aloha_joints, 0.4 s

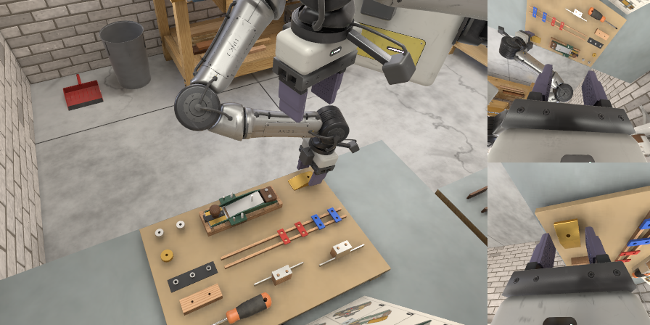R joints 59 11 -123 126 39 -91 -17, 194 -36 54, 14 -10 -98, 57 82 0, 52. L joints 118 17 -95 101 117 -89 -29, 439 -1 502, 0 0 -100, 93 -36 0, 52. Torso joints 463. Base. Camera 807 115 808, -56 -33 -76, -52 86 0
[2.057, 0.304, -1.664, 1.762, 2.035, -1.545, -0.509, 0.55, 1.029, 0.196, -2.150, 2.207, 0.683, -1.593, -0.294, 0.56, 0.463, 0.000, 0.000, 0.000]

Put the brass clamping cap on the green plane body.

[2.057, 0.304, -1.664, 1.762, 2.035, -1.545, -0.509, 0.55, 1.011, 0.197, -2.164, 2.173, 0.662, -1.571, -0.299, 0.56, 0.463, 0.000, 0.000, 0.000]
